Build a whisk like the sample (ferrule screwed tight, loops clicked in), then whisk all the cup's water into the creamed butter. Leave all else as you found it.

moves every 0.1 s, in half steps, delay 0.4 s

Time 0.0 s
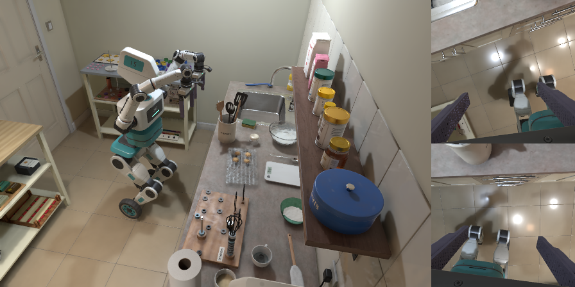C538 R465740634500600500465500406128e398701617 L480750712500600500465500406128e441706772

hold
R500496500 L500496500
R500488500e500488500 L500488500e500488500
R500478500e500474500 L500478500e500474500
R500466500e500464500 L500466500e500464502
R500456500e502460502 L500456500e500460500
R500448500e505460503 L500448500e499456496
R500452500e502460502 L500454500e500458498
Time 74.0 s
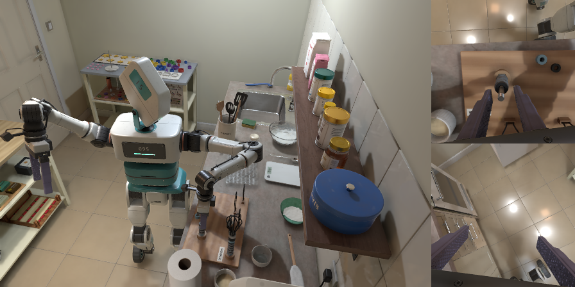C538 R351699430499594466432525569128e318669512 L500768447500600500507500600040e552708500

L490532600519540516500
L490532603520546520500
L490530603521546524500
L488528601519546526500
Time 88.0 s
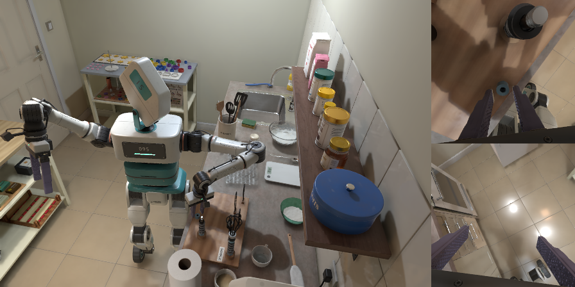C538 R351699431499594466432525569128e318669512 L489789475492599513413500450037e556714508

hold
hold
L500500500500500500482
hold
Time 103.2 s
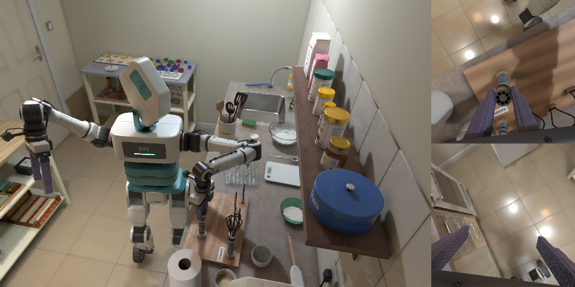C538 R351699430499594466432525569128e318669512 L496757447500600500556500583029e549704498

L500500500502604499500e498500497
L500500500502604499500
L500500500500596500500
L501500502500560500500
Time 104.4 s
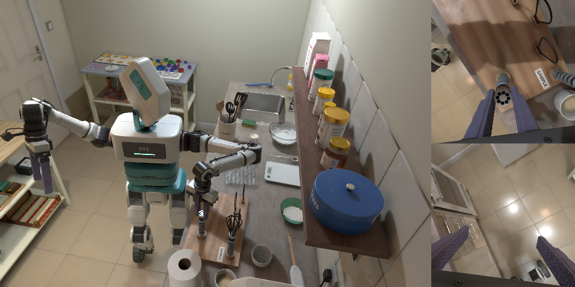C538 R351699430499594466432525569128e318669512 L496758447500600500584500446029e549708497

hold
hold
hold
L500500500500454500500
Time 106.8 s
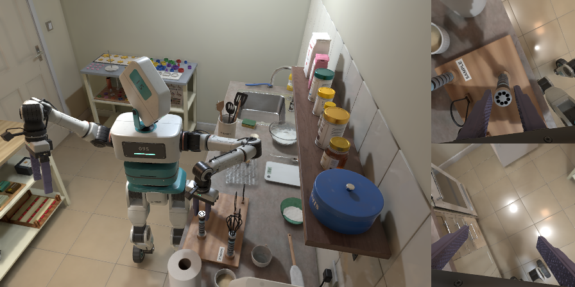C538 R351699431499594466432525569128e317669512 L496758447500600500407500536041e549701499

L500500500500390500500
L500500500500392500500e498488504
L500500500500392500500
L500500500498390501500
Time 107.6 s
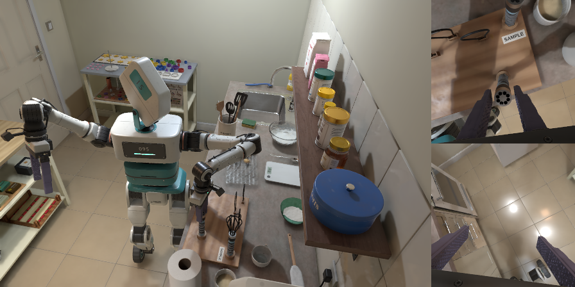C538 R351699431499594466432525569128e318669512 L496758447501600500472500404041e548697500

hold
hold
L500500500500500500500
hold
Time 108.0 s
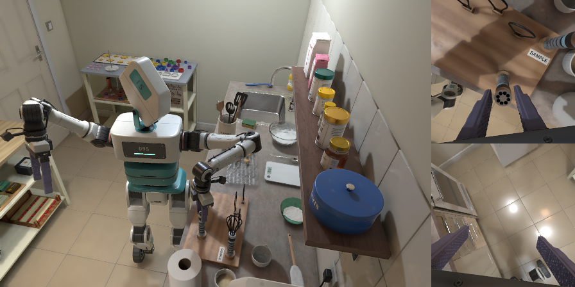C538 R351699430499594466432525569128e317669512 L496758447500600500546500411041e548695501

L500500500500500500477
hold
hold
hold
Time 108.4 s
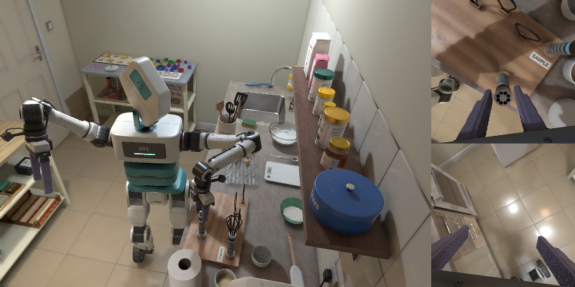C538 R351699430499594466432525569128e317669512 L496758447500600500550500413041e548695501

hold
hold
L500500500500544500500e500500500
L500500500500588500500
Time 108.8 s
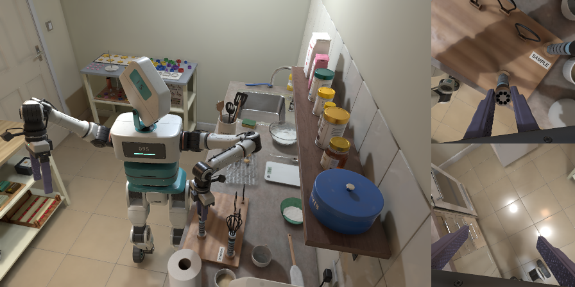C538 R351699430499594466432525569128e317669512 L496758447500600500550500413029e548695501

L500500500500602500500
L500500500500604500500e502506499
L500500500500604500500
L500500500500604500500
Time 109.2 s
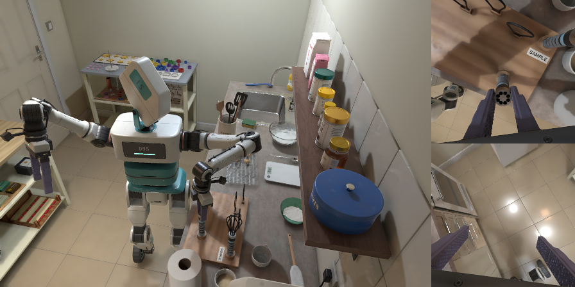C538 R351699430499594466432525569128e317669512 L496758447500600500529500404029e548695501

L500500500500604500500
L500500500500604500500e500506497
L500500500500604500500
L500500500500602500500
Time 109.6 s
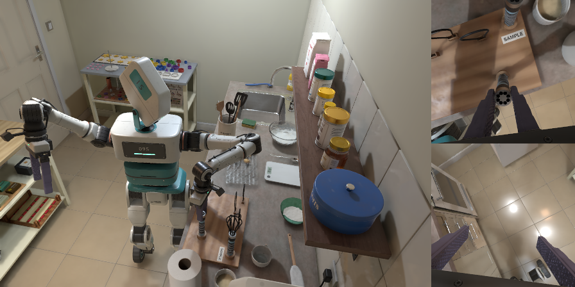C538 R351699430499594466432525569128e318669512 L496758447500600500453500412029e548697500

L500500500500602500500e500506497
L500500500500604500500
L500500500500604500500
L500500500502604499500e499506496
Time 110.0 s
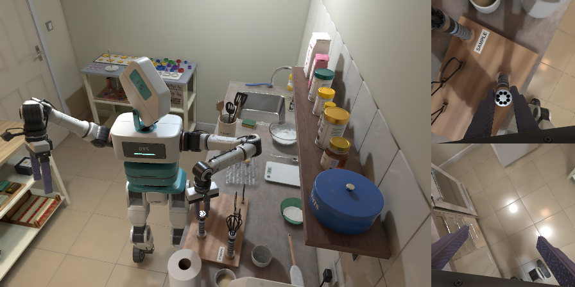C538 R351699430499594466432525569128e318669512 L496758447500600500404500471029e549699500

L500500500502604499500
L500500500500604500500
L500500500500604500500e500504497
L500500500502604499500
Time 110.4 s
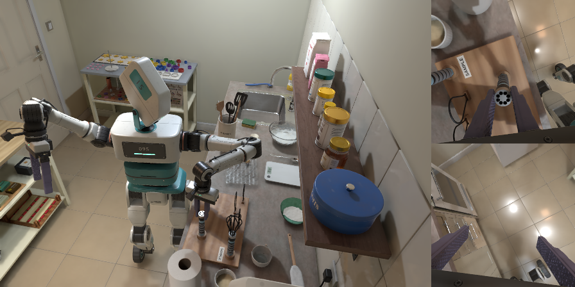C538 R351699430499594466432525569128e318669512 L496758447500600500412500547029e549701499

L498500501502604499500
L500500500500604500500e500508497
L501500502500604500500
L501500502500602500500
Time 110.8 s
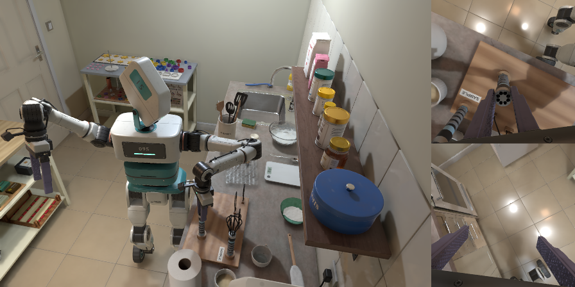C538 R351699430499594466431525569128e318669512 L496758447500600500471500596029e549703498

L500500500502602499500e498500497
L500500500502604499500
L500500500500604500500
L501500502500604500500
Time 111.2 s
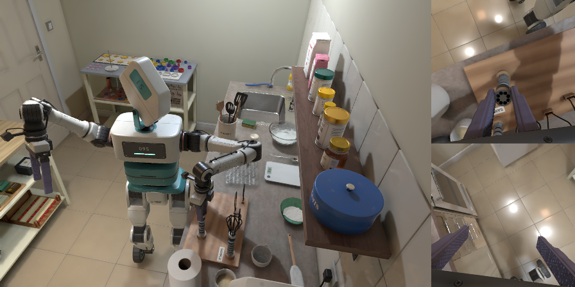C538 R351699430499594466432525569128e317669512 L496758447500600500548500588029e549705498

L500500500500604500500e498500497
L500500500500604500500
L500500500500604500500
L500500500500596500500
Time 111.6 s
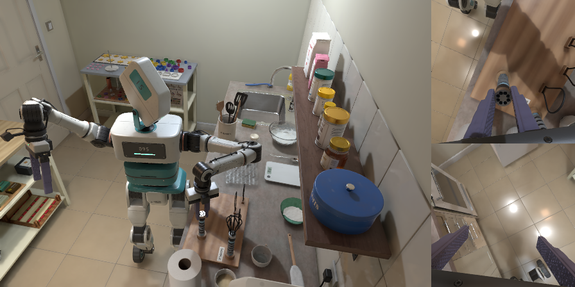C538 R351699430499594466432525569128e318669512 L496758447500600500596500529029e549706497

L500500500500560500500
hold
hold
L500500500500500500500
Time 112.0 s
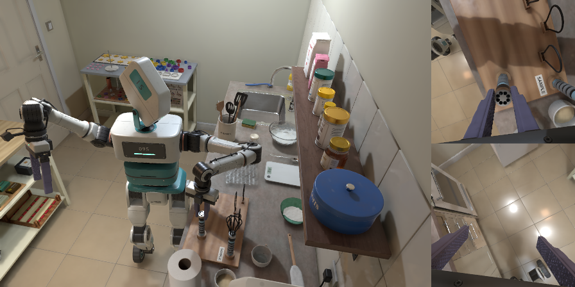C538 R351699430499594466432525569128e318669512 L496758447500600500588500453029e549707497

L500500500500500500512
hold
hold
hold
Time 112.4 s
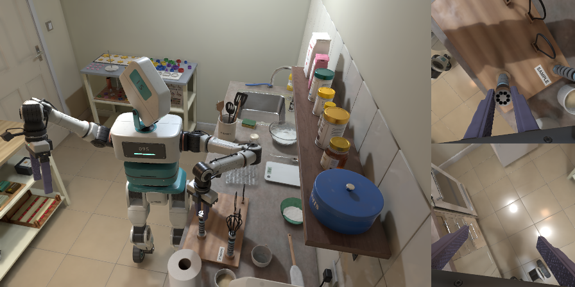C538 R351699430499594466432525569128e318669512 L496758447500600500579500438029e549708496

hold
hold
hold
hold
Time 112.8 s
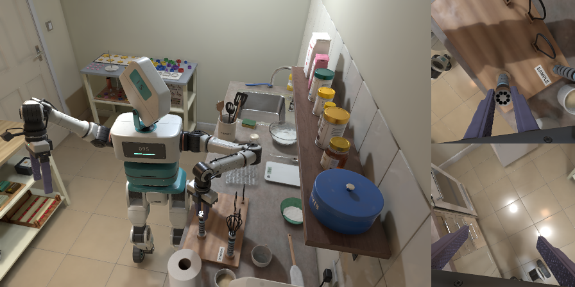C538 R351699430499594466432525569128e318669512 L496758447500600500579500438032e549708496

L500500500500454500500e500490503
L500500500500408500500
L500500500500392500500
L500500500500392500500
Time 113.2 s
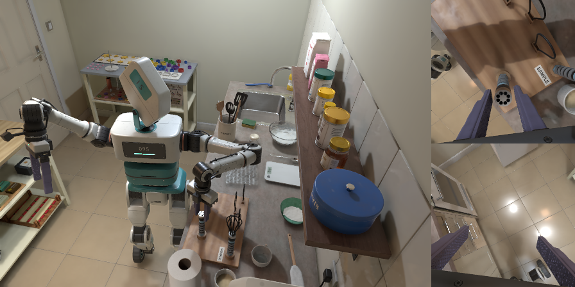C538 R351699430499594466432525569128e318669512 L496758447500600500579500438041e549708496

L500500500500392500500e497488502
L500500500500392500500
L500500500499390498500
L500500500500390500500
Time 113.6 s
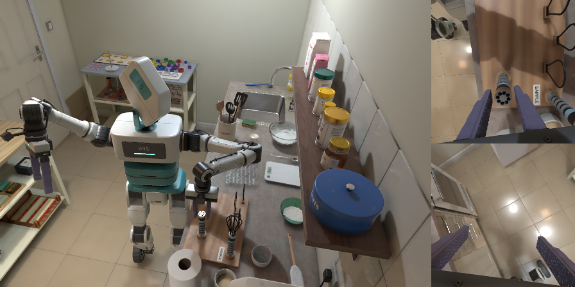C538 R351699431499594466432525569128e317669512 L496758447500600500600500498041e549707497

L500500500500392500500e500490503
L500500500500390500500
L500500500500390500500
L500500500500392500500e498490504
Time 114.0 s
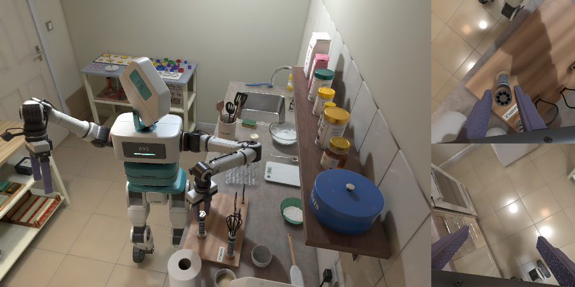C538 R351699430499594466432525569128e318669512 L496758447500600500569500573041e549705497

L500500500500392500500
L500500500500390500500
L500500500500390500500e498490501
L500500500500392500500
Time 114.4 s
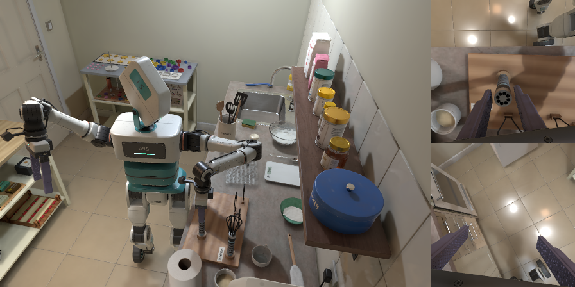C538 R351699430499594466432525569128e317669512 L496758447500600500493500600041e549704498

L500500500500392500500
L500500500500390500500e498490504
L500500500500390500500
L500498500500392500500
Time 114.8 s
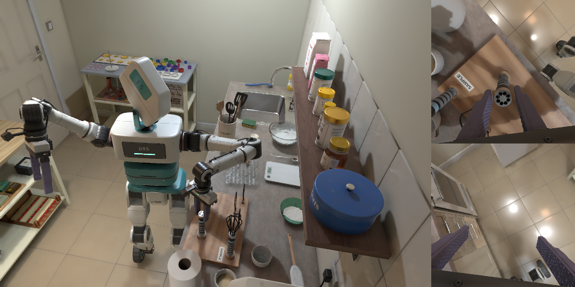C538 R351699430499594466431525569128e318669512 L496758447500600500422500562041e549702499

L500500500500392500500e498488504
L500500500500390500500
L500500500500390500500
L500500500500392500500
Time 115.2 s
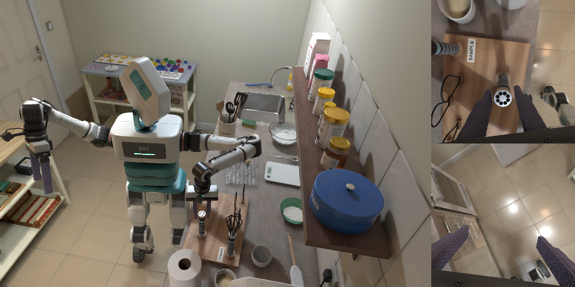C538 R351699430499594466432525569128e318669512 L496758447501600500401501484041e549700499

L500500500498392501500e498486507
L500500500498390501500
L498500501500390500500
L500500500500398500500
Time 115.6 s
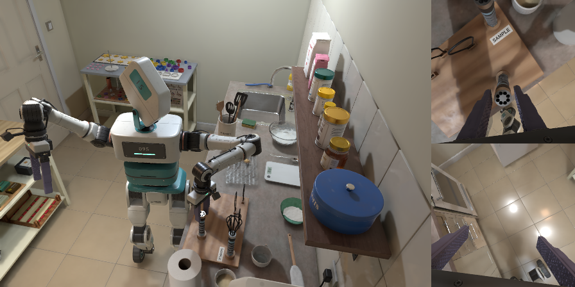C538 R351699430499594466432525569128e318669512 L496758447501600500445501417041e548698500

L502500499500438500500
L501500502500478500500
hold
L500500500
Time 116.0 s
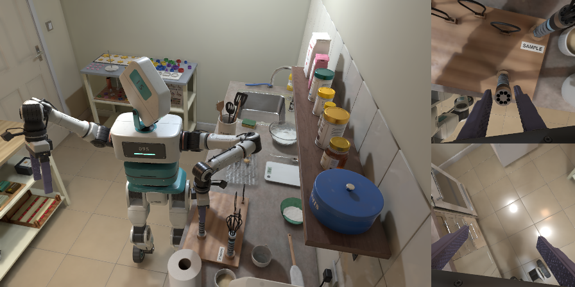C538 R351699431499594466432525569128e318669512 L496758447500600500524500403041e548696501

L499500498500502500477
hold
L500500500
hold
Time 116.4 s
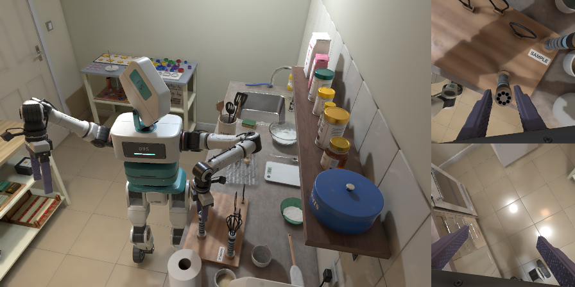C538 R351699431499594466432525569128e318669512 L496758447500600500541500409041e548696501

hold
hold
L500500500500546500500e500498500
L500500500500592500500
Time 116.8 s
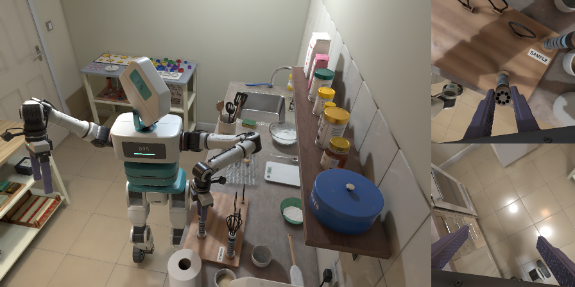C538 R351699430499594466432525569128e318669512 L496758447500600500541500409029e548696501

L500500500500608500500
L500500500500608500500
L500500500500608500500e502506499
L500500500500610500500
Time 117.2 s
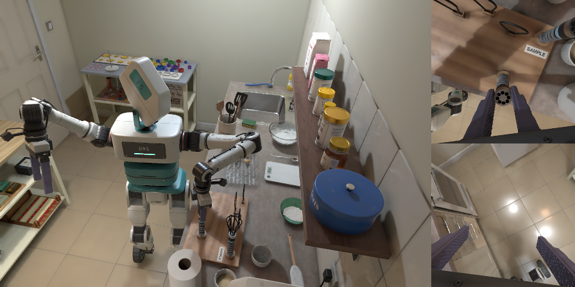C538 R351699430499594466432525569128e317669512 L496758447500600500518500402029e548695501

L500500500500610500500
L500500500500608500500e502508499
L500500500500608500500
L500500500500610500500
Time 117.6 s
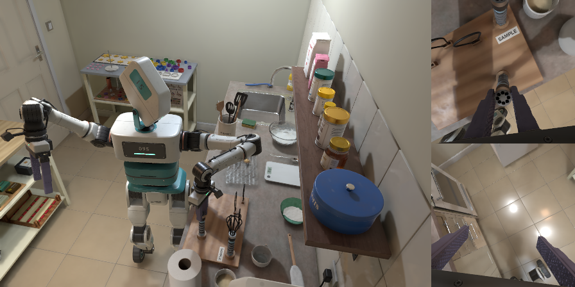C538 R351699430499594466432525569128e317669512 L496758447500600500440500420029e548698500

L500500500501610502500e500506497
L500500500501610502500
L498500501500610500500
L498500501500608500500
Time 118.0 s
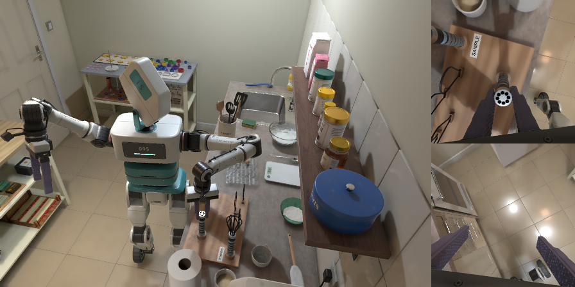C538 R351699430499594466432525569128e318669512 L496758447501600500401501490029e549700499

L500500500503608500500e500504497
L500500500503610500500
L498500501500610500500
L498500501500610500500e500506497
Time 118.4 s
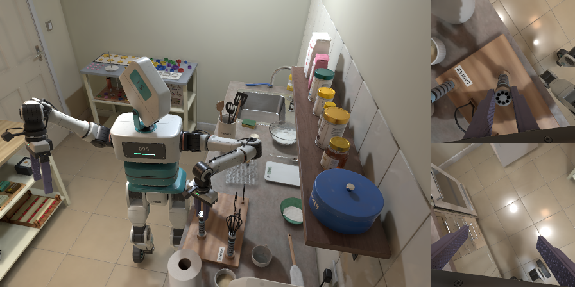C538 R351699430499594466431525569128e318669512 L496758447500600499426501567029e549702499

L500500500503610500500
L500500500503608500500
L500500503500608500500e499504498
L500500503500610500500
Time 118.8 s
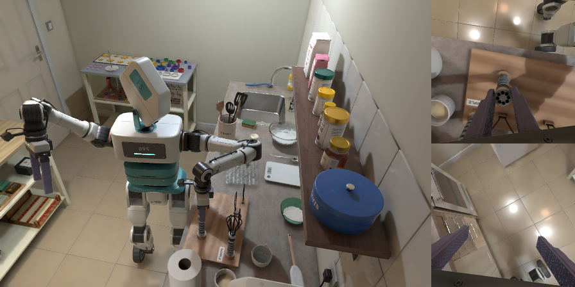C538 R351699430499594466432525569128e318669512 L496758447500600500499500600029e549704498

L501500502502610499500
L500500500502610499500e499504496
L500500500502608499500
L501500502502608499500
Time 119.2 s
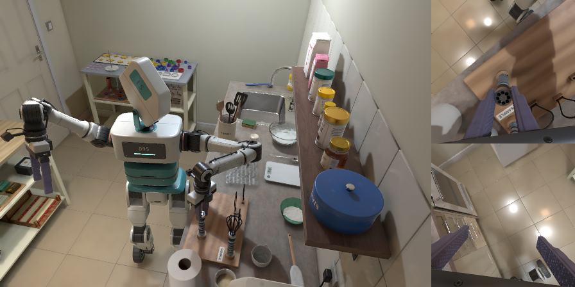C538 R351699430499594466432525569128e317669512 L496758447500600500573500569029e549705498

L501500502500610500500e499504498
L501500502500602500500
L500500500502564499500
hold
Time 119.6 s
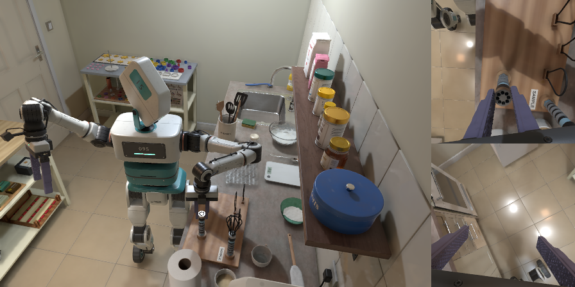C538 R351699430499594466432525569128e318669512 L496758447500600500600500493029e549706497

hold
L501500502500500500500
hold
L500500500500500500512
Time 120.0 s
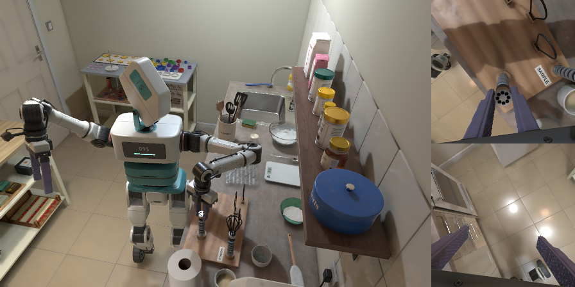C538 R351699430499594466432525569128e318669512 L496758447500600500579500438029e549708497

L500500500
hold
hold
hold
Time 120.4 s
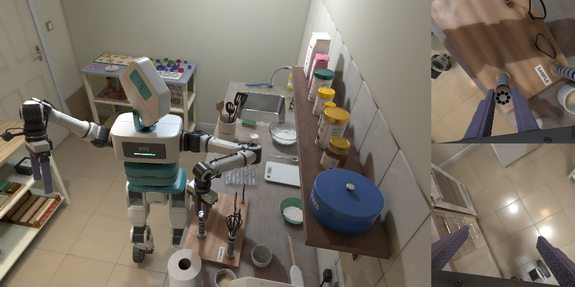C538 R351699430499594466432525569128e318669512 L496758447500600500579500438029e550708497

hold
L500500500500458500500
L500500500500416500500e498492501
L500500500500402500500
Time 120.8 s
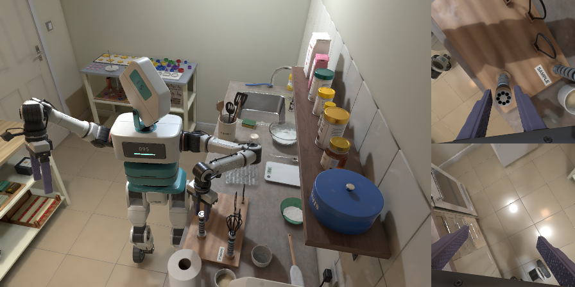C538 R351699430499594466432525569128e318669512 L496758447500600500579500438041e550708497

L500500500500402500500
L500500500500400500500e500492503
L500500500500400500500
L500498500499400498500
